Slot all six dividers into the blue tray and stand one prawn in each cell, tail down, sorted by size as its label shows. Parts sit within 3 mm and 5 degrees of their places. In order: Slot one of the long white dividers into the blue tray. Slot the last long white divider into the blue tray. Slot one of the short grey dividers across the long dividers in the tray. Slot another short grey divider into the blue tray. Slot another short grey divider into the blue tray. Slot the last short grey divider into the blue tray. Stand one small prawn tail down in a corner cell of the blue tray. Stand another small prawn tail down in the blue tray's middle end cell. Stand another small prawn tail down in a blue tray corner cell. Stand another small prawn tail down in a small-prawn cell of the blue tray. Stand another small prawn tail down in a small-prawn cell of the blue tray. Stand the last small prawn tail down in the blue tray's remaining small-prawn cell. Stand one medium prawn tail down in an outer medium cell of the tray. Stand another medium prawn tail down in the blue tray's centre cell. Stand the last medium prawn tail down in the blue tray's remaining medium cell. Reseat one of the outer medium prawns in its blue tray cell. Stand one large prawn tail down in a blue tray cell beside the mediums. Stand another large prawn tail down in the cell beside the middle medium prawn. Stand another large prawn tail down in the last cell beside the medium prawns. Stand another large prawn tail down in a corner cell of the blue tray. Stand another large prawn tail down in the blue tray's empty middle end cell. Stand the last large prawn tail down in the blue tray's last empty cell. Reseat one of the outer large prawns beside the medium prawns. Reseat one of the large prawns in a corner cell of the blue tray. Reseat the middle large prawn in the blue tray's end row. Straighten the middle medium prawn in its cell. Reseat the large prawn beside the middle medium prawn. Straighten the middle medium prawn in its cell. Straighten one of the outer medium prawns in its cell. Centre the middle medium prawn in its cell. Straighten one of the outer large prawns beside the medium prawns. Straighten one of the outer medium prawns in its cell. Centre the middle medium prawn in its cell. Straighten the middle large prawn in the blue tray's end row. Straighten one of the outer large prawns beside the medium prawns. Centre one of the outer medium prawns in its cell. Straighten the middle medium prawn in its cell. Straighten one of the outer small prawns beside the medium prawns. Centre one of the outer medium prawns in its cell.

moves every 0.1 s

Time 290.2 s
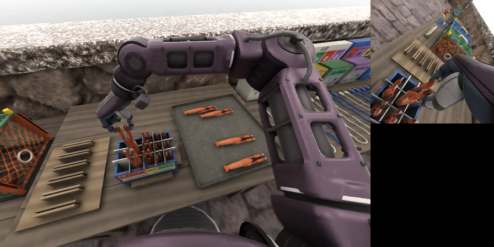C550 R456568303500600500403500476018t513518605i512559605m506538554r492536548l482535544e544527309 E499550

R499466499
R499474499
R499485499
R499493499
hold
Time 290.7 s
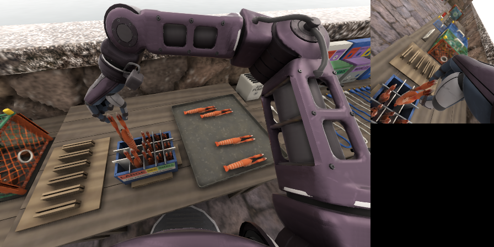C550 R455559303500600500403500476018t513518605i512559605m506538554r492536548l482535543e543522307 E499550

hold
hold
R500506499501500500500
R500514499
R500525499501500500500
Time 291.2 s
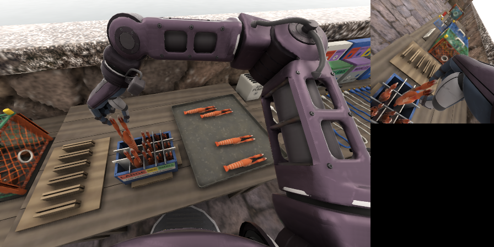C550 R456562303500600500403500476018t513518605i512559605m506538554r492536548l482535543e544523307 E499550

R500534499502500500500
R499539498e501512504
R499540497502500500500
R500537497502500500500
R500533498502500500500
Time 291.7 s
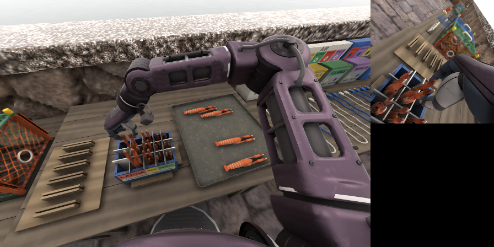C550 R456581302500600504403501476018t513518605i512559605m506538554r492536548l482535543e544529310 E499550

R500524499
R499515499
hold
hold
R500501499
hold
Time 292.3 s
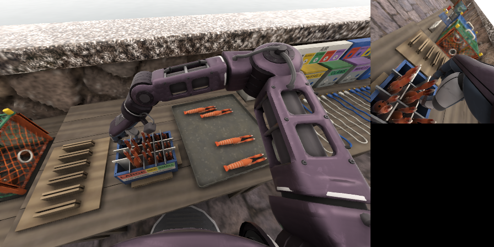C550 R456586302500600504403501476017t513518605i512559605m506538554r492536548l482535543e543532311 E499550

hold
R499498499
R499495499
hold
R500498499
R500502498
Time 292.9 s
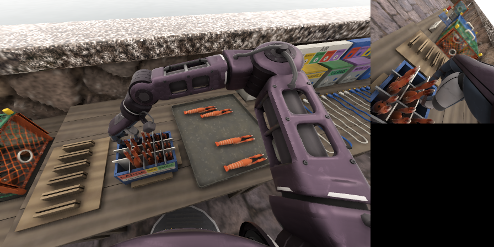C550 R456585302500600504403501476018t513518605i512559605m506538554r492536548l482535543e543532310 E499550

R500505498
hold
hold
hold
R499501501
R498501503t500506499i501494499
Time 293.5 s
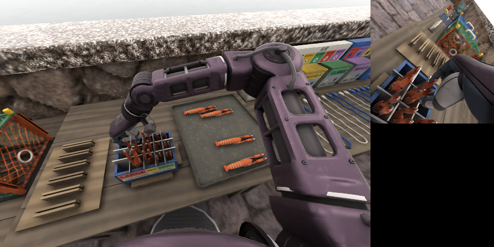C550 R456586302500600504403501476017t513518605i512559605m506538554r492536548l482535543e543532311 E499550

Rt500502500i500498500
Rt500499500i500501500
Rt500497500i500503500
Rt500495500i500505500
Rt500494500i500507500m500499504r500498502l500500502
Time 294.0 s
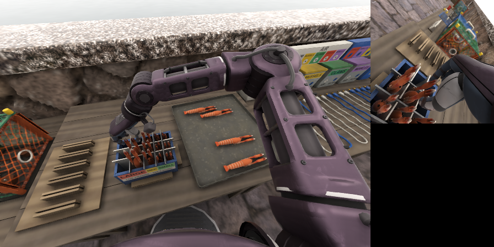C550 R456586303500600504403501476022t513515605i512562606m506538554r492536548l482535543e543533311 E499550

Rt500497500i500505500m500500505r500498503l500499503
Rm500500505r500498503
R500498499m500500504r500500505l501498503
R500492499m500499503r500501503l501499503
R499483499r500501503l500500503
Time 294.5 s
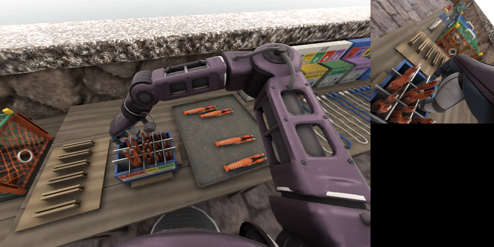C550 R456585303500600504403501476027t513512605i512567606m506537561r492534554l482533548e543532311 E499550

R499473501l500500502e501485496
R498467502m499500501r500500501
R498470505
R497477505
R498488504
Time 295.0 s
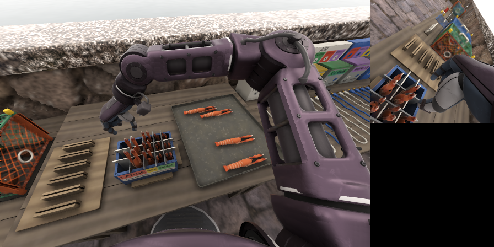C550 R455572305500600504403501476027t513512605i512567606m505536562r492534555l482533550e543527309 E499550

hold
hold
hold
R506500504500503500500t500502500i500498500
R515502511500507500500t500507499i501493499m500500499r500500499l500500499
R531504522500513500500t500503500i500497500m501500500r500499500l501500500
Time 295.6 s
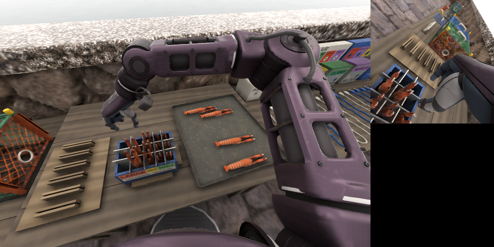C550 R458571307500600504402501480024t513514604i513564605m505536562r492534555l482533550e546527309 E499550

R543507530500517500500t500499500i500501500l501500500e543499493
R551512535500520501500t500498500m500500501l500500501e549501490
R552517536500521501500i500501500
R552521536500521500500r500501500
R552523537499521500500
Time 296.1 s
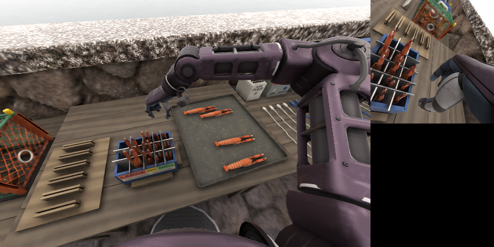C550 R481578324500600504401500513024t513514604i513565605m505536563r492533555l482533550e569529304 E499550

R552524537499521500500e536512486
R552524537500521500500
R551524536500521499500
R551524536500521499500
R552525537500522500500
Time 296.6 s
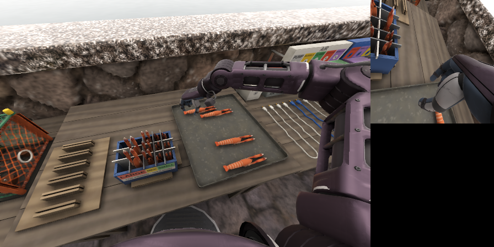C550 R508590342501600502412500547024t513514604i513565605m505536563r492534556l482533550e584536297 E499550

R552524537500521500500e518511489
R552524536500521500500
R551524536500521500500
R551524536500521500500
R552524537500521500500
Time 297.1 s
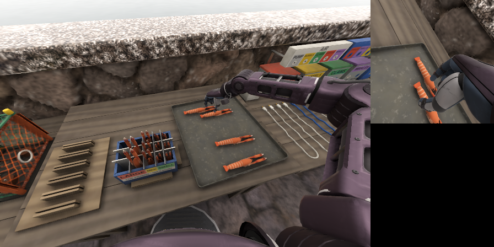C550 R534603361500600501434500576024t513514604i513565605m505536563r492534556l482533550e591543294 E499550

R551523537500521500500
R550523536500521500500e495512505
R546521533500519499500e492513507
R540518529501517499500e490513509
R532515523501514500500
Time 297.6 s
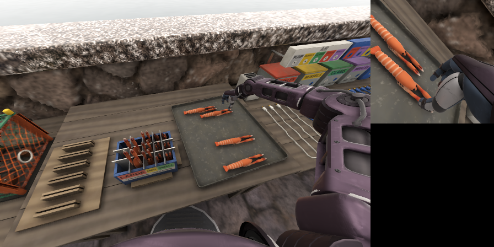C550 R558614378500600499463501593024t513514604i513565605m505536563r492534556l482533550e589551296 E499550

R525511519501511500500
R514506511
R504502504500502499500
hold
hold
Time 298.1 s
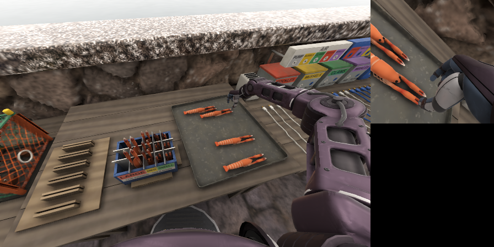C550 R565618383500600500473501596024t513514604i513565605m505536563r492534556l482533550e586554298 E499550

hold
hold
hold
R498498499
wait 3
R499506498
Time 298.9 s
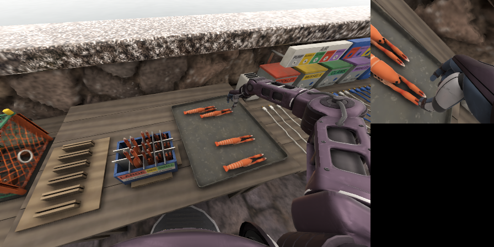C550 R565617383500600500473500596024t513514604i513565605m505536563r492534556l482533550e586554298 E499550

R500513498
R501520498
R501522498501499500500
R499521498
R499517498
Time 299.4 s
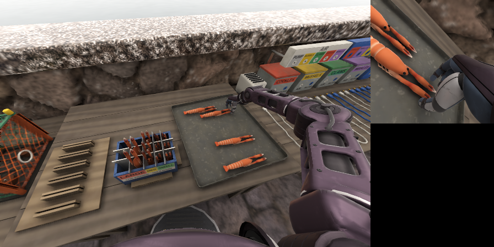C550 R566627382500600500472500596024t513514604i513565605m505536563r492534556l482533550e584560299 E499550

R499509499
R499503499
hold
Rt500505500i500495500
hold
Ri500495500
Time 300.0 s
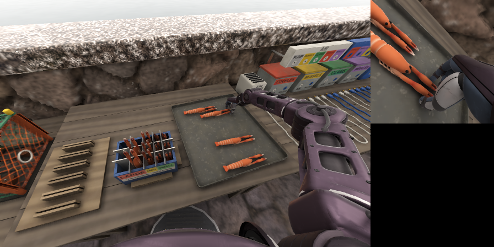C550 R566629382500600500472500596019t513517604i513561605m505536563r492534556l482533550e584562299 E499550

Rt500504500i500495500
Rt500502499i500496499m500500499l500500499
Rt501507499i501493499m500500498r500500498l500500498
Rm500500497l501500498
Rt501508499i501493499m500500497r500500497l501500498
Ri500492498m500500497l501500498
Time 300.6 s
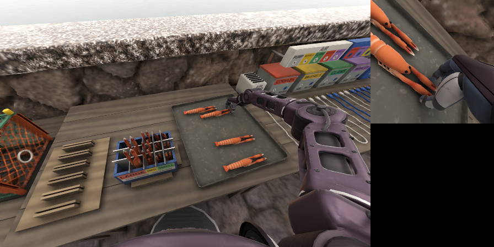C550 R566629382500600500472500596017t513519604i513560606m505536559r492534553l483533548e584561299 E499550

Rm500500497r500500498l500500498
Ri501492498r500500498l500500498
Rm500500497r500500498l500500498
R499495499
R498487499m500501498r500501498l500501499
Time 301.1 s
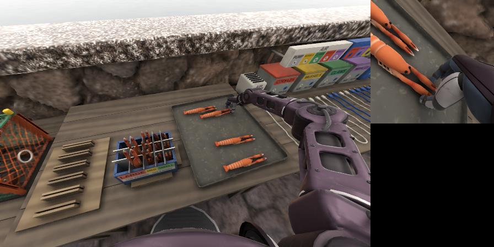C550 R566628382500600500472500596017t513518604i513559605m505536555r492534550l482533545e584561299 E499550

R496476498
R492465497e507477497
R487454495
R481444493
R476440492r499501499l500501499e504465495
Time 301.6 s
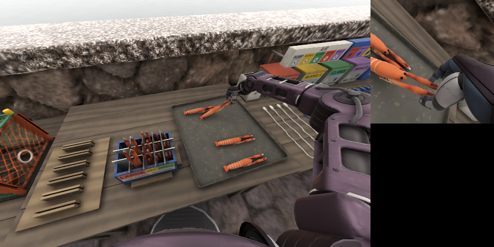C550 R560608381501600501472500596017t513518604i513559605m505537554r492535549l482534545e587550297 E499550

R474441492e500466496
R474450491e497470498
R475462491
R476474492
R477483493
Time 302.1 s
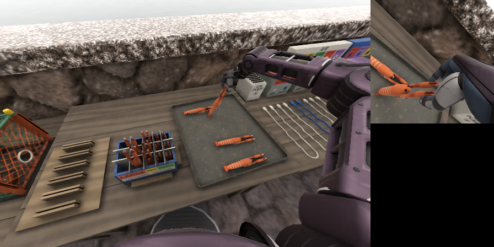C550 R548588377501600500472500596017t513518604i513559605m505537554r491536548l482535544e586536296 E499550

R478486493
R478488493
R480479493
R483466493500499501500e494483499
R480456488500494500500e495479496
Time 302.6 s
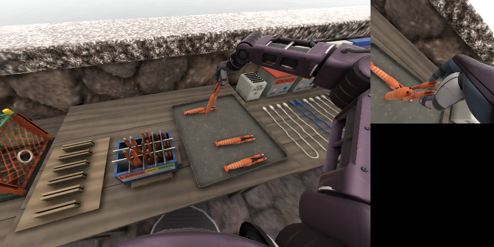C550 R539577374500600500471500596017t513518604i513559605m505537554r491536548l482535544e584531296 E499550

R470454480500486499500e495479495
R459457472501480498500e494481496
R454460468501478499500e492482497
R452461467501477499500
R452461467501476499500
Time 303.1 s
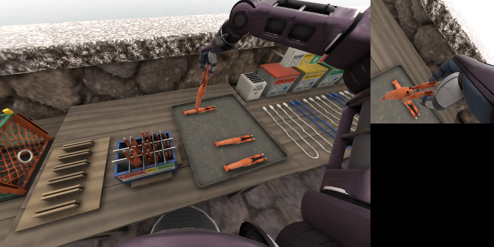C550 R519556361502600503440499580017t513518604i513559605m505537554r491536548l482535544e580521294 E499550

R453462467501476498500
R453463466501477498500
R451467465501476499500e477484503
R448472464501475499500
R447481463501474499500
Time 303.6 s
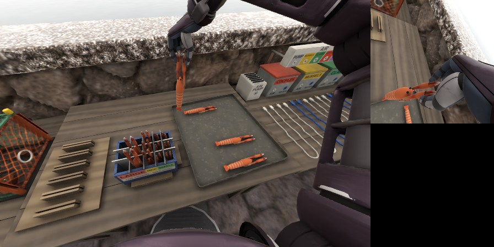C550 R495540344503600506413500549017t513518604i513559605m505537554r491536548l482535544e570513296 E499550

R445489462502473499500
R445496461502472500500e470498510
R444499460502472500500
R445499461501473500500
R445500462501473500500t500508498i501493499
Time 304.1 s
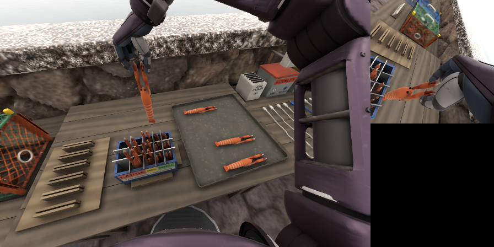C550 R468538326500599510400500504017t513518604i513559605m505537554r491536548l482535544e553512301 E499550

R451500467501476500500e460503506
R460500472501480501500
R471499479501486501500
R481500485501490500500
R489500491501494500500
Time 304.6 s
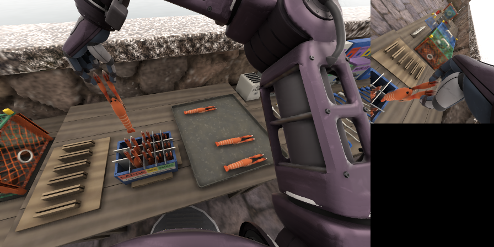C550 R452539315497599512403500476017t513519604i513560605m505537554r491536548l482535544e537514303 E499550

R495500496
hold
hold
hold
hold
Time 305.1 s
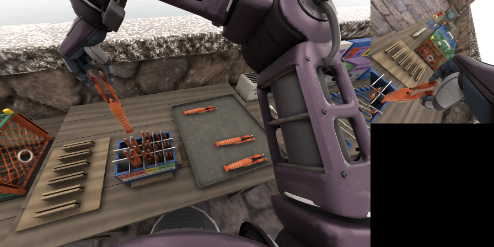C550 R451539314497599512403500475017t513519604i513560605m505537554r491536548l482535544e536514303 E499550

hold
R500500499
hold
hold
hold
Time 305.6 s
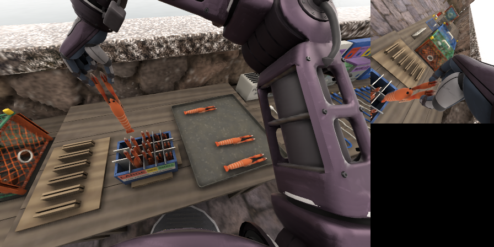C550 R451539314497599512403500475017t513519604i513560605m505537554r491536548l482535544e536514303 E499550

R500506498
R501514499501500501500
R502523499501500502500
R502529500501500503500e513512506
R502532499501500503500
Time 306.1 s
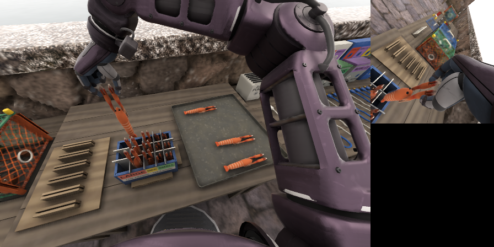C550 R452549314494599513403498475017t513519604i513560606m505537554r491536548l482535544e540518305 E499550

R502532499501500503500
R501527499501500502500
R500520499
R500511499
hold
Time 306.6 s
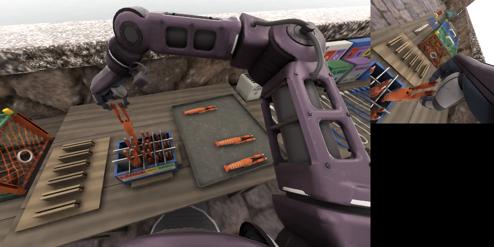C550 R453559314492599514403496475017t513519604i513560606m505537554r491536548l482535544e544523308 E499550

hold
hold
R499505499
R499513499501500500500
R499524499e503507503
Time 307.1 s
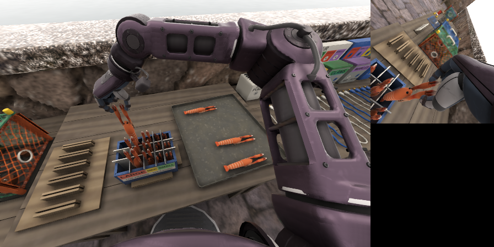C550 R453562315492599515403496475017t513519604i513560606m505537554r491536548l482535544e544525308 E499550

R499533498502500501500e503510504
R500538498502500501500e503512504
R500540498502500501500
R500537499
R499533499502500501500
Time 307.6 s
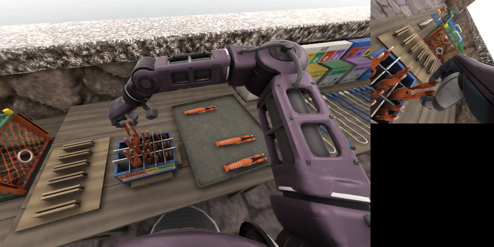C550 R453581314490598517403495475017t513519604i513560606m505537554r491536548l482535544e545531310 E499550

R499524499
R500514499501500500500
R500506498
hold
Rt502507499i500492498
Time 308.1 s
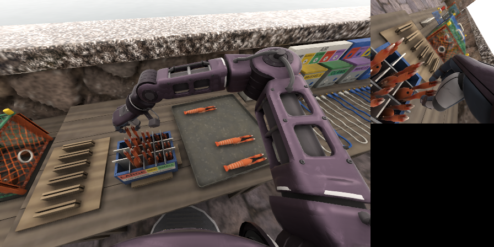C550 R453586314490598519403494475017t512519604i513560605m505537554r491536548l482535544e545534311 E499550

hold
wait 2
R500501499t502506499i501494499
Rt500502500i500498500
Rt500499500i500501500
Rt500497500i500503500
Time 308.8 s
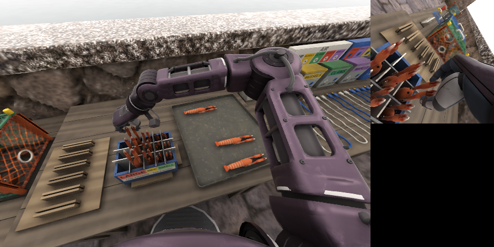C550 R453586314490598519403495475019t512518604i512561605m505537554r491536548l482535544e545534311 E499550

Rt500495500i500505500
Rt500495500i500505500m500500502r500498502l500500501
Rm500498504r500498503l501498503
Rm500499507r501498503
R499498499m500500507r500500505l500499503
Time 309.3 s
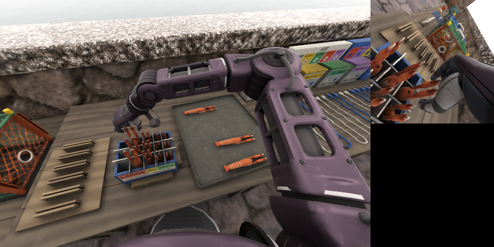C550 R453586314490598519403495475026t512512604i512566605m505536560r492533551l482533546e545534311 E499550

R499492499m500502506r500501503l500499502
R499484499i501500500m500501504r500501503
R499473500m500500501r500500502l500500501
R498467502m500500499l500500501e499485496
R498469504m500500498e499486496
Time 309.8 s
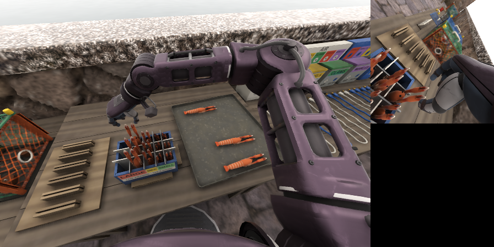C550 R453575315490598519403495475027t512512604i513566605m505537563r492534556l482532549e545530310 E499550

R497477506l500500501e498491497
R498487504
hold
hold
hold
R499503500497500498500
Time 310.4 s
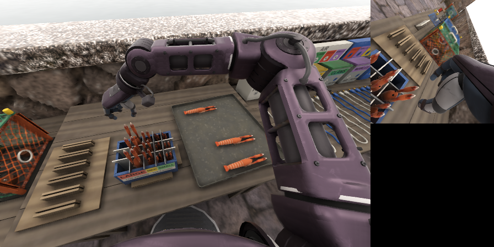C550 R452571316490598519403495475027t512512604i513566605m505537563r492534556l482532550e544528309 E499550

R498506500494499497500
R496511501488497494500
R496515502484496492500
R496517502484496492500
R497518501488497494500
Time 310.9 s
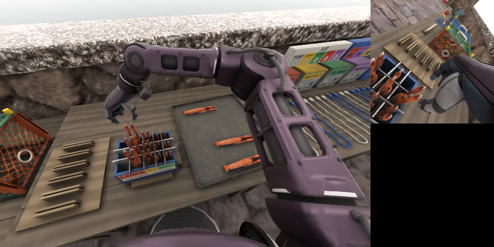C550 R451576317499600498404499471027t512512604i513566605m505537563r492534556l482532550e538536311 E499550

R498519499493498497500
R499519499
R500517499500500499500
R500514499t501505500i500495500e502503500
R500508498
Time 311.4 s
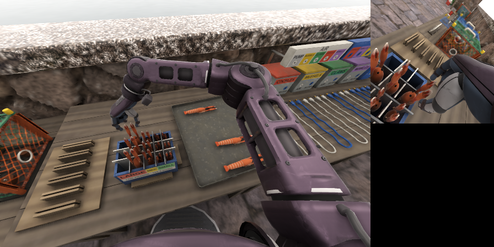C550 R451585317503600492405500469025t512513604i513565605m505537563r492534556l482532550e535542312 E499550

R499503499t500505500i499495500
Rt500504500i500495500
Ri500495500
Rt500499500i500499500
Rt500505499i500495499m500500499r500500499
Rt501507499i501493499m500500497r500500497l501501498
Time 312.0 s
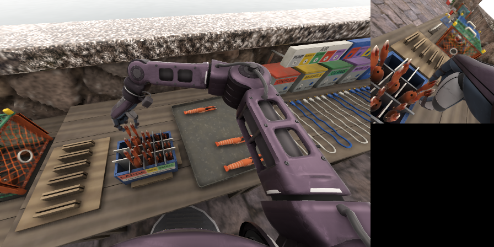C550 R451586317503600492405500469018t513517604i513560605m505537562r492534556l482532550e535542312 E499550

Rt501509499i501492499
Rm500500497
Rm500500497r500500498l500500498
Ri501492498r500500498
R500500499m500500497r500500498l500500498
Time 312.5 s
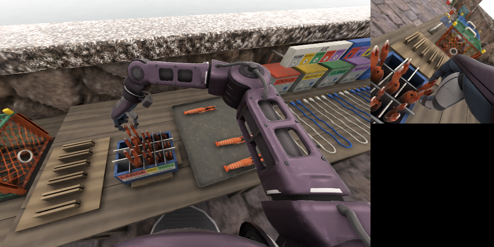C550 R451586317503600492405500469017t513518604i513559606m505537557r492534552l482533546e535542312 E499550

hold
R501498497501500501500m500500498r500500498l500501498
R502495495503500501500
R503489492505500502500
R503483491506500502500
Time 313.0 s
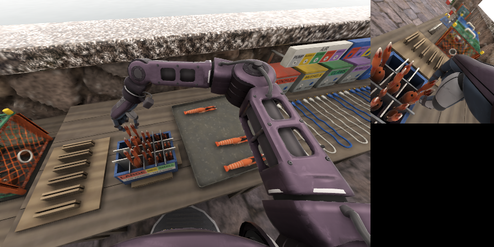C550 R452584315502600496405500469017t513518605i513559605m505537555r492534549l482534544e537540312 E499550

R503474492505500502500r500501499
R501464495
R500458497e499476494
R499456498e496475493
R499460499
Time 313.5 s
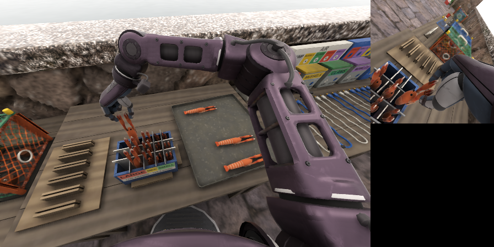C550 R453567314500600500405500469017t513518605i513559605m505537555r492535549l482534544e539529310 E499550

R499469499
R499481499
hold
hold
R500500499
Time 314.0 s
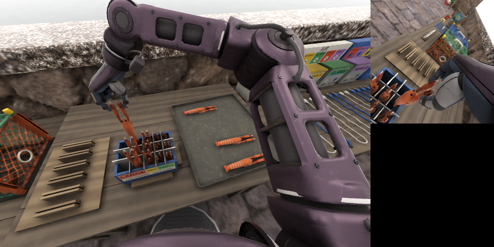C550 R453558314500600500405500469017t513518605i513559605m505537555r492535549l482534544e538526308 E499550

hold
R500501499
R499506499
R499513500499500499500
R499524501498500499500
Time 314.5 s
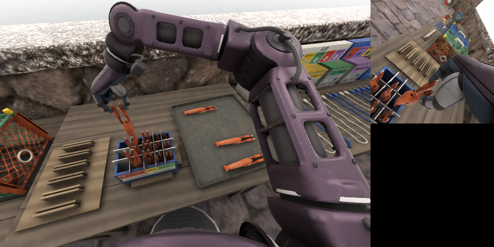C550 R453561314500600500405500469017t513518605i513559605m505537555r492535549l482534544e538527309 E499550

R499533501498500499500
R499539501497500499500e500520506
R499540501497500499500e500519505
R499538500498500499500
R499533500498500499500
